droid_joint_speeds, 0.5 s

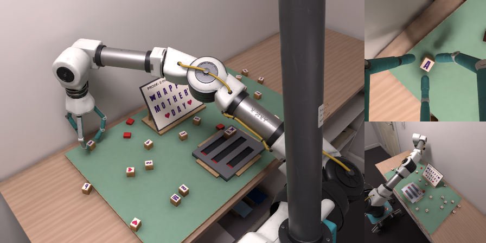R joints 127 -2 -116 38 -60 87 16, 763 77 49, 9 0 -100, -94 -34 -8, 40, tips 0 -26 199, 23 13 200, -23 13 200. Torso joints 152. Base. Camera 11 351 780, 55 -51 -66, -68 -73 0

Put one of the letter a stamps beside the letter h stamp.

[-0.02, 0.01, 0.00, 0.03, -0.01, -0.03, 0.01, 0.77, 0.000, 0.000, 0.000, 0.000, 0.000, 0.000, 0.000, 0.000, 0.000, 0.000, 0.000, 0.000, 0.000]
